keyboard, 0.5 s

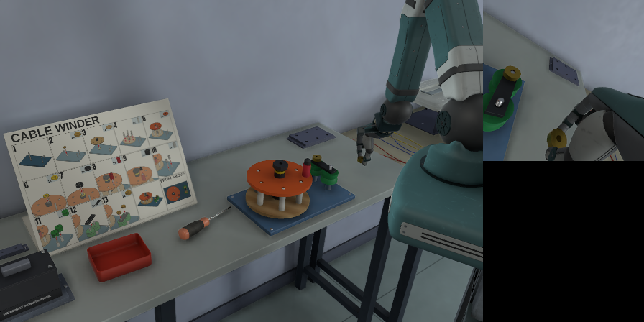R 389 671 1224, 0 100 1, -13 -1 99, 13, tips 15 27 124, 15 66 125, 6 44 63. Base. Camera 787, 2 49 87, 100 -3 0

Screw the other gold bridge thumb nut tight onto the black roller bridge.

> a78 r5 s12 q11 x13
